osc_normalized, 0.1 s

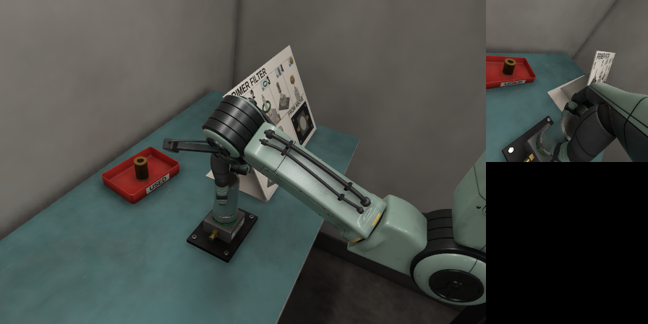R 451 -173 145, -1 0 -100, 14 -99 0, 50, tips 21 20 149, 31 90 150, 8 89 150, -13 52 67. Camera 326 337 636, 14 -77 -63, -96 -25 9

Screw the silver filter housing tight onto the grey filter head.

[0.001, 0.001, 0.002, 0.004, 0.000, 0.209, -0.01, 0.000, 0.000, 0.000, 0.000, 0.000, 0.000, 0.000, 0.000, 0.000, 0.000, -0.001, 0.014]
